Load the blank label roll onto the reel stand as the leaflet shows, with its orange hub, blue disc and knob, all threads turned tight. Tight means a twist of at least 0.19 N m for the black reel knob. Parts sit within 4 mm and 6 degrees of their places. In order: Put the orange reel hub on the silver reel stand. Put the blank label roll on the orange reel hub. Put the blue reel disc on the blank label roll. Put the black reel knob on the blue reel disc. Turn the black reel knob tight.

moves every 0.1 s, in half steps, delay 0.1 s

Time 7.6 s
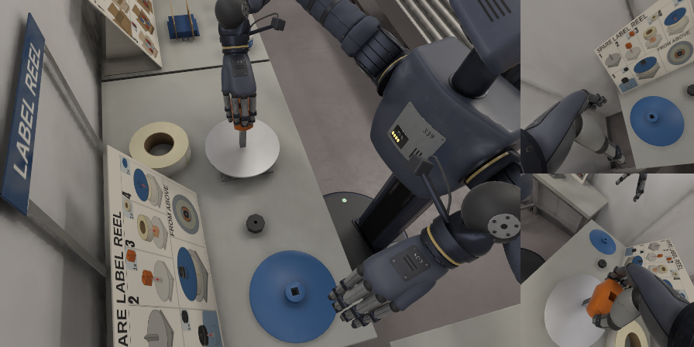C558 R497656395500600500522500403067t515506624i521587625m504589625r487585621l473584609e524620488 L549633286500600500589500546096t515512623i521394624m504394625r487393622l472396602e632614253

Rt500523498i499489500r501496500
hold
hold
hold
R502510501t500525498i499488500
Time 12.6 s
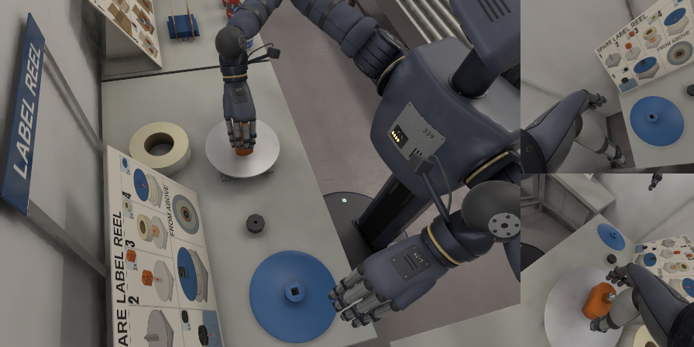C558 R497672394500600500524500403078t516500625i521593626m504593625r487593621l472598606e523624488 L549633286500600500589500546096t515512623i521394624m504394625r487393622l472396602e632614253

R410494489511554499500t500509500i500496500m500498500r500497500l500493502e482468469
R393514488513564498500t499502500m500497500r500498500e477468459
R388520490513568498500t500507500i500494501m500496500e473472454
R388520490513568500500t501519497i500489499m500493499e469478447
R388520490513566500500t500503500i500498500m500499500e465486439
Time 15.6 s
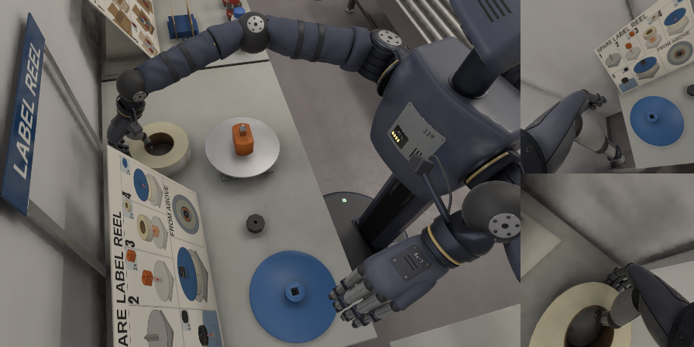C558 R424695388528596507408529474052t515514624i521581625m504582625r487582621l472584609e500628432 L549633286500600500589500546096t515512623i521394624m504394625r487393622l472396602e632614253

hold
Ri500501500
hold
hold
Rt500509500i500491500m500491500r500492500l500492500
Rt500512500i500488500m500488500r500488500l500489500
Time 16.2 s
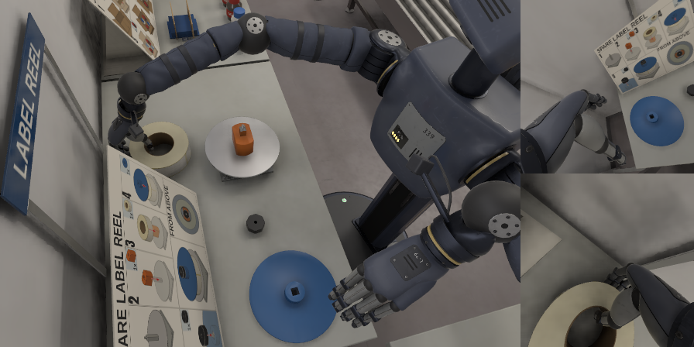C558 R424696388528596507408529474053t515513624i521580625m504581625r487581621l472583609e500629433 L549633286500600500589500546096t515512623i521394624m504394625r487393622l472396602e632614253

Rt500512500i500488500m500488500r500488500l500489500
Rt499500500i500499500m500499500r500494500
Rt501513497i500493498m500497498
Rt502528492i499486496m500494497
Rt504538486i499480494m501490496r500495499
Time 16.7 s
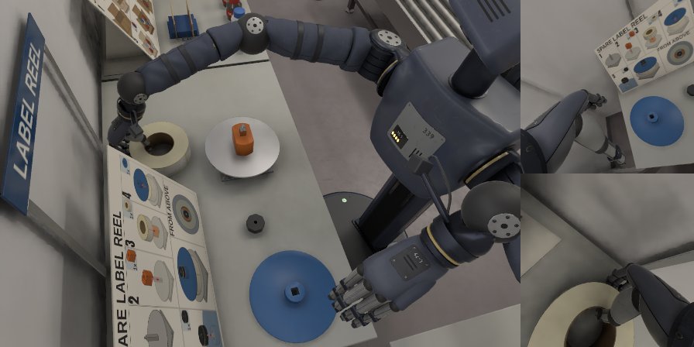C558 R424696388528596507408529474039t515519625i521573626m504573626r487569622l472570610e500629433 L549633286500600500589500546096t515512623i521394624m504394625r487393622l472396602e632614253

Rt504536488
Rt504537487i499478494m501488497r501494498l500498500
hold
R500496500t504537486
R500480500
R500460500
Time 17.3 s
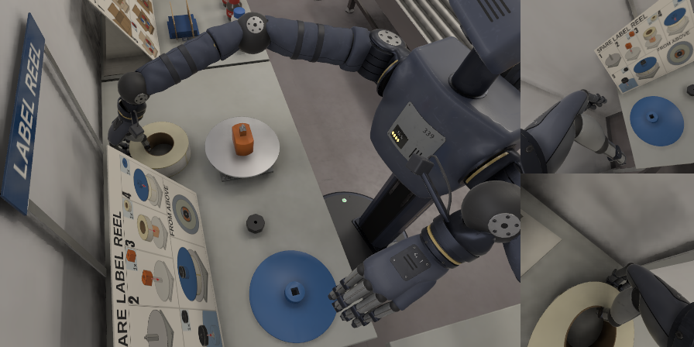C558 R424695388528596507408529474036t515521624i521573625m504573625r488568621l472569610e500629433 L549633286500600500589500546096t515512623i521394624m504394625r487393622l472396602e632614253

R506434500
R516412500m500488496r500496499
R533400502e513440524
R550402503501500496500
R570414504e523450559
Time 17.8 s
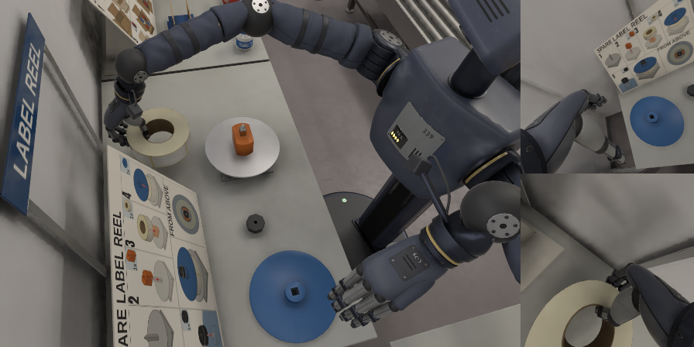C558 R428677388527596507408528474036t517522624i520573625m503573625r488567621l472568610e502619437 L548633286500600500589500546096t515512623i521394624m504394625r487393622l472396602e632614253

R581426503t501536486e527458567
R590434502e531460566
R594438503501502496500e532460556
R598442502e533464551
R598450502e532470548
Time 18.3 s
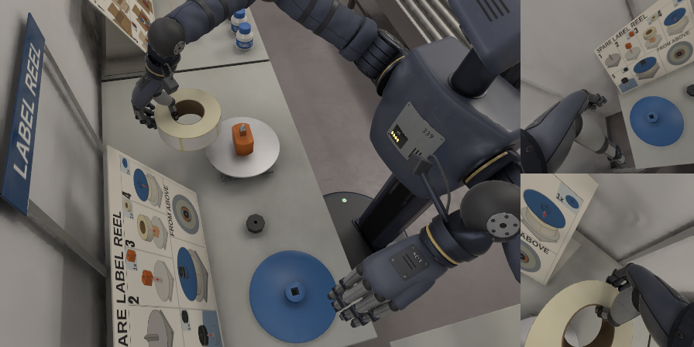C558 R450659389527596507407528475036t517522624i520573625m503573625r488567621l472568610e509607454 L549633286500600500589500546096t515512623i521394624m504394625r487393622l472396602e632614253

R602462503t500536487i500477494e531478547
R604476504e528484544
R600498503e523494541
R590516502e517500533
R555540500e506510518
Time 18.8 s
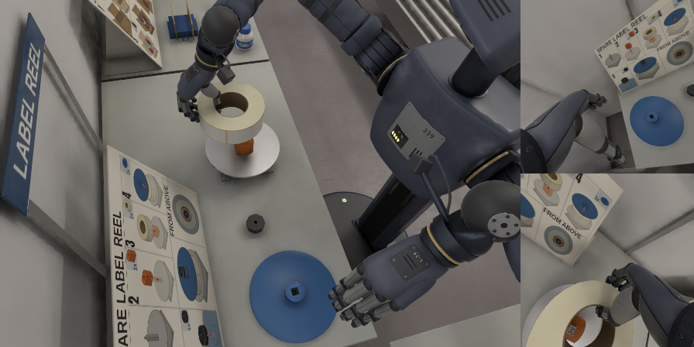C558 R476654390527596507407528475036t516522624i521573626m503573625r487568621l472568610e517602467 L549633286500600500589500546096t515512623i521394624m504394625r487393622l472396602e632614253

R521552500e495516506
R503550500e492516501
R498534499e493510499
R500514500e497504497
R503500500t499536487m501487496
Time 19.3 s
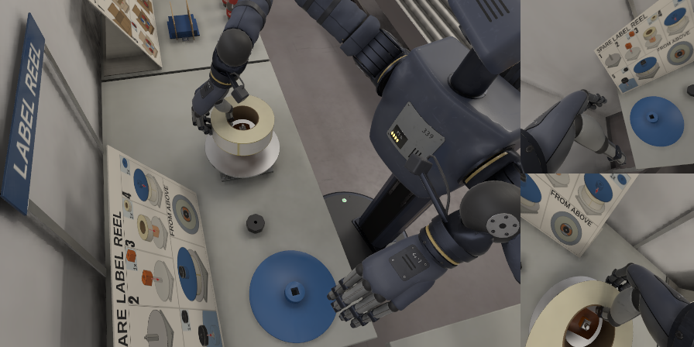C558 R481666390528596507408529475036t516522624i521573626m503573625r487568621l472568610e516605470 L548633286500600500589500546096t515512623i521394624m504394625r487393622l472396602e632614253

hold
hold
hold
R502500501
R502506501498500499500e495516506
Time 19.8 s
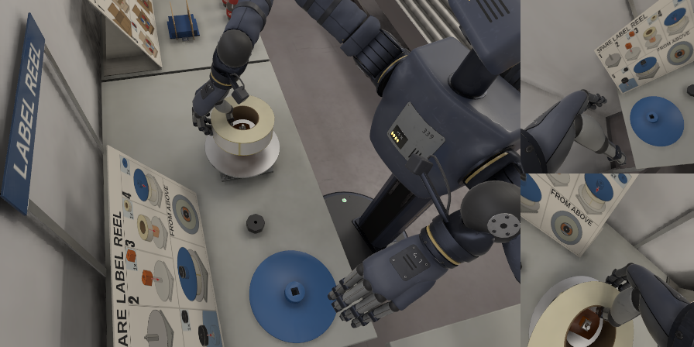C558 R481666390528596507408529475036t515522624i521573626m503573626r487568621l472568610e516605470 L549633286500600500589500546096t515512623i521394624m504394625r487393622l472396602e632614253

R502512501e492522506
R502514501e493518505
R502514501
R500518500
R501530498
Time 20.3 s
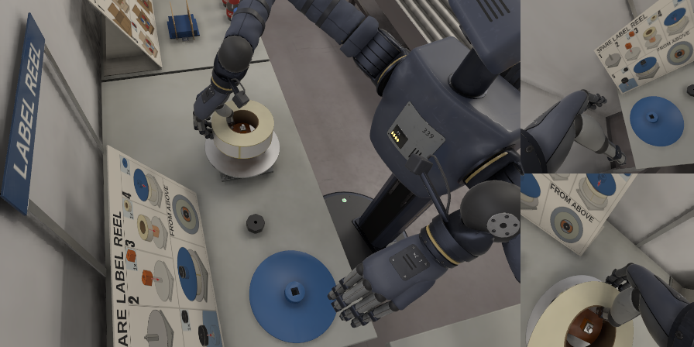C558 R481671390528596506407528475036t515522624i521573626m504573626r487568621l472568610e515610471 L549633286500600500589500546096t515512623i521394624m504394625r487393622l472396602e632614253

R503540500
R502536501
R500528500
R500520500
R503512500
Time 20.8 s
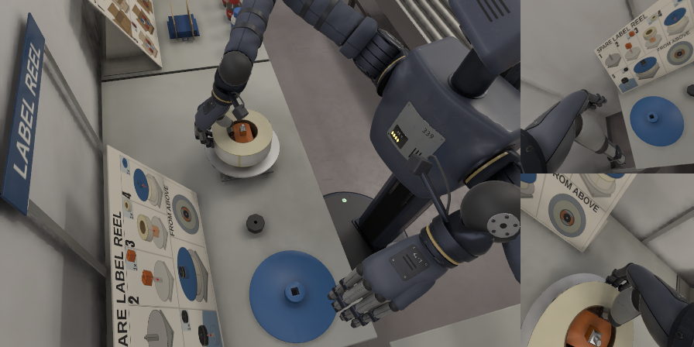C558 R481680390528596506407528475036t515522624i521573626m504573626r487568621l472568610e513613471 L549633286500600500589500546096t515512623i521394624m504394625r487393622l472396602e632614253

R502504501
hold
hold
hold
R500500500500502500500t500519495i499489497m501493498r500498500
Rt500501500i500500501m500499500r500499500
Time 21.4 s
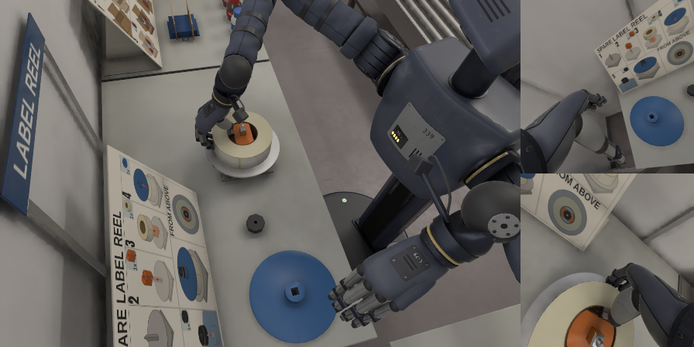C558 R481682390528596506407528475036t515522624i521573626m504573626r487568621l472568610e513614471 L549633286500600500589500546096t515512623i521394624m504394625r487393622l472396602e632614253

R500498500t500499500i500502500m500502500r500502500l500502500
R498498499t500498500i500503500m500503500r500503500l500503500
Rt500497500i500503500m500504500r500504500l500505500
Rt500494500i500504500m500504500r500507500l500510500
Ri500501500m500502500r500506500
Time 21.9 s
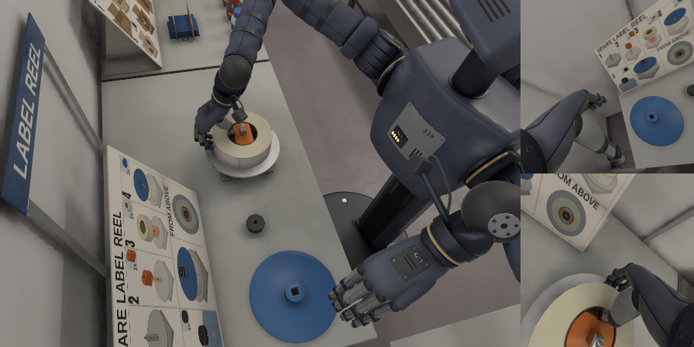C558 R481682390528596506407528476044t515518625i521577626m504577626r487572622l472573610e513614470 L549633286500600500589500546096t515512623i521394624m504394625r487393622l472396602e632614253

Rt500496500
R502494501t500494500i500502500m500502500r500504500l500504500
R504478501500498500500t500489499i500506499m500505499r500507500l501506500
R503456500t500488499e509482505
R505430497t500487500i500503500e511470499
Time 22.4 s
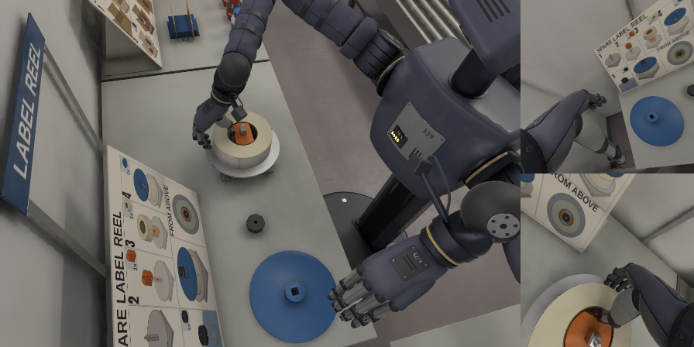C558 R481679390528596506407528475050t515516624i521582625m504581625r487582622l472584610e513614471 L548633286500600500589500546096t515512623i521394624m504394625r487393622l472396602e632614253

R512416486500498500500t500488500e511466493
R525428458497482503500t500499500e502470479
R537454432496464505500t500505500e493474465
R545482412495456506500e485480453
R550502406495454506500e481486445
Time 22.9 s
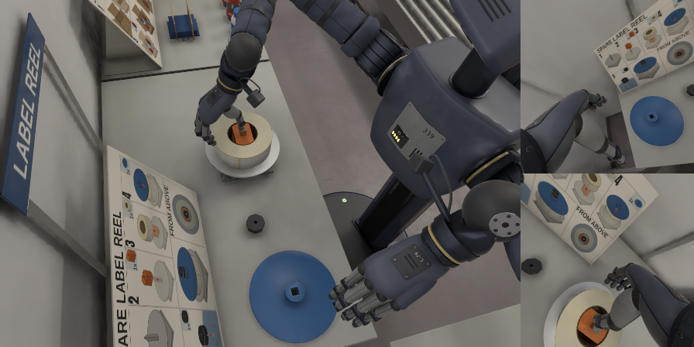C558 R486663380524597509412525459060t515508624i521583626m504583625r487584621l473586610e514606466 L549633286500600500589500546096t515512623i521394624m504394625r487393622l472396602e632614253

R553510406495454506500e481492439
R552510408494454508500e482494435
R550508406494456508500
R550508406494456508500
R550510406493454505500
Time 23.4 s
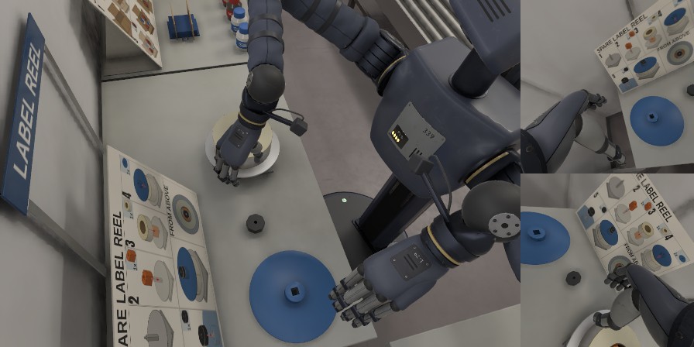C558 R500665355513598512436518425059t515509624i521583626m504583625r487584621l473586610e509603450 L549633286500600500589500546096t515512623i521394624m504394625r487393622l472396602e632614253

R550510406493454505500e488506427
R550508406492456504500e491508427
R552508408490456502500e491516427
R551510409489454501500e491524427
R549510408490454502500
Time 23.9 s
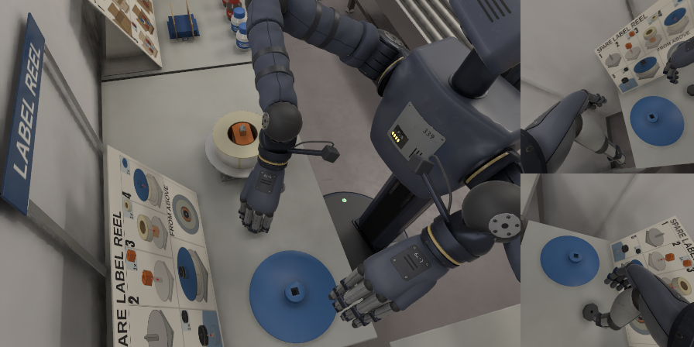C558 R514667330505599510472511405059t515509624i521583626m504583625r487584621l473586610e506606429 L549633286500600500589500546096t515512623i521394624m504394625r487393622l472396602e632614253

R549510408490456502500
R549510408490456502500
R549514411489452501500e506546419
R545522415489454501500e511550422
R533542436492468501500
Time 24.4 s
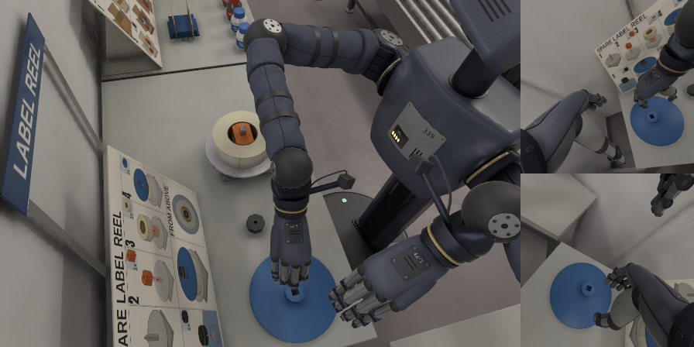C558 R527671305501600502515502401059t515509624i521583626m504583625r487584621l473586610e506615408 L549633286500600500589500546096t515512623i521394624m504394625r487393622l472396602e632614253

R522558458497482500500
R510556482
R504542495
R499520502
R500506503497500500500
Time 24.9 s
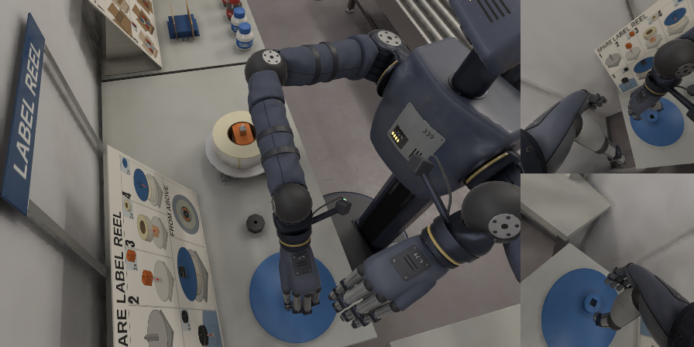C558 R531683297500600500527500404059t515509624i521583626m504583625r487584621l473586610e508626397 L549633286500600500589500546096t515512623i521394624m504394625r487393622l472396602e632614253

hold
R500500500
hold
hold
R499524502
R499548502503500500500e501516493
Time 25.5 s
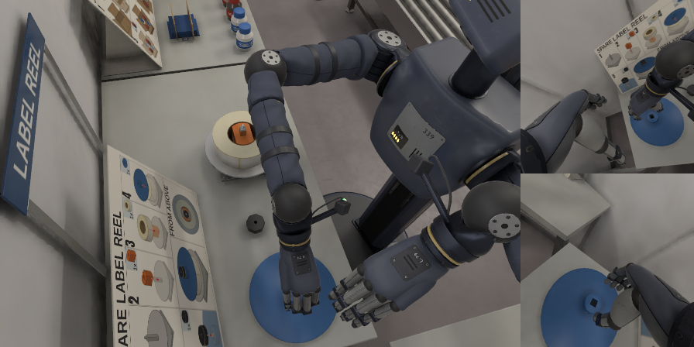C558 R531683297500600499527499404059t515509624i521583626m504583625r487584621l473586610e507627398 L549633286500600500589500546096t515512623i521394624m504394625r487393622l472396602e632614253

R499556502
R499548502t500503501i500498500m500498501r500497500l500498500
R499544502t500507500i500497500m500499500
R500534500t500503500i500498500m500498500r500498500
R500520500t500507499i500496499m500498499
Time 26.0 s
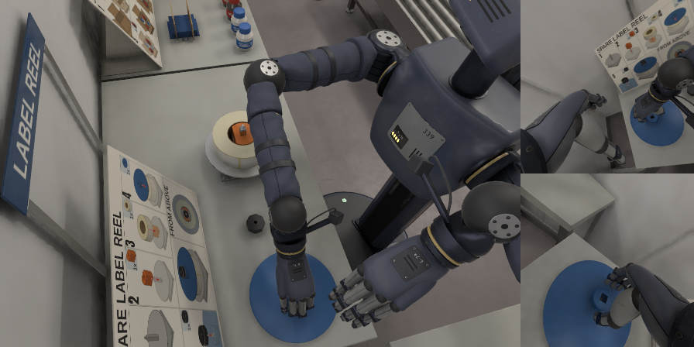C558 R530696297500600501527501404054t515512625i521582626m504582625r487582621l473584610e507633396 L549633286500600500589500546096t515512623i521394624m504394625r487393622l472396602e632614253

Rt500499500i500500499m500499500
Rt500498500i500501500
hold
Rt500504500i500496500m500496500r500496500l500498500
Rt500512500i500488500m500488500r500488500l500490500
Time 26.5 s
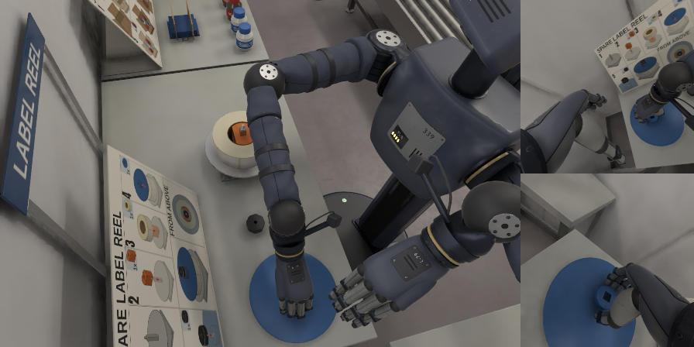C558 R530698297500600501527500404052t515514624i521581625m504581625r487581621l473584610e507634396 L549633286500600500589500546096t515512623i521394624m504394625r487393622l472396602e632614253

R500500500500502500500t500508500i500491500m500492500r500491500l500494500
Rt500508499i500497500m501500500r500496500l500495499
R502500501t502522494i499492498m501498498
Rt503535488i499484496m501493497
Rt503534488i499481495m500490497
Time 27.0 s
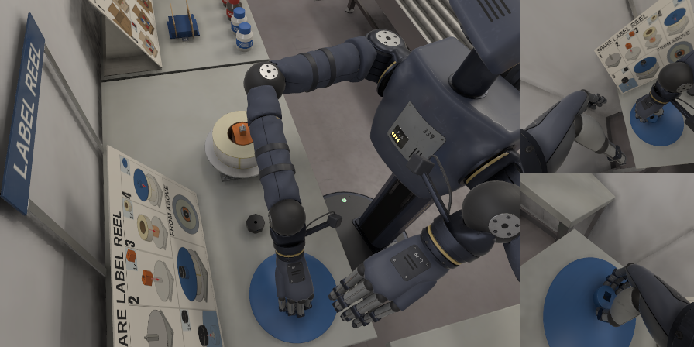C558 R530698297500600501526500403040t515520624i521575625m504576625r487572622l473575609e507634396 L549633286500600500589500546096t515512623i521394624m504394625r487393622l472396602e632614253

Rt503534488i499477494m500486497r500497500l500497500
hold
R500496500
R500478500
R499454502
